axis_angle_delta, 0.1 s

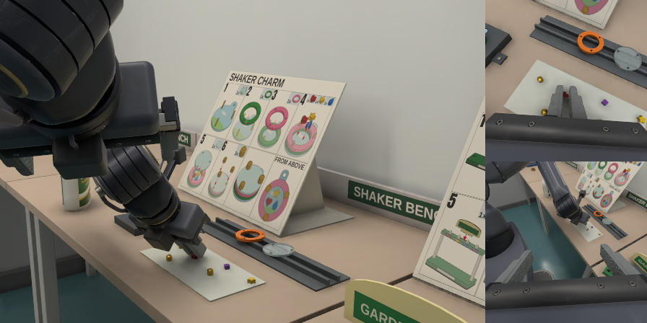R 279 -92 266, 25 82 -51, 96 -25 8, 110. L 481 234 22, 55 39 -73, 57 -82 -1, 10. Camera 200 -570 370, 40 89 -23, 91 -41 1

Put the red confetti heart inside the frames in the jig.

right position: 0.0 0.0 0.0
left position: 0.0 0.0 0.2; rotation: -0.04 -0.96 -0.28 0.1; gripper: 0.8
